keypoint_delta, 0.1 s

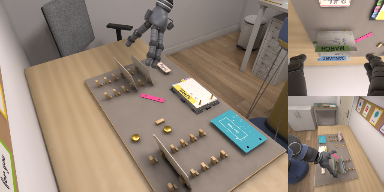R -33 428 732, -51 80 -33, 46 -7 -88, 152, tips 0 -100 172, 15 98 173, -15 99 173. Base. Camera 571, -2 67 75, 100 3 0

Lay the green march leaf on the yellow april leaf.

R498511499t500509505i500491504m500492505 B500500500
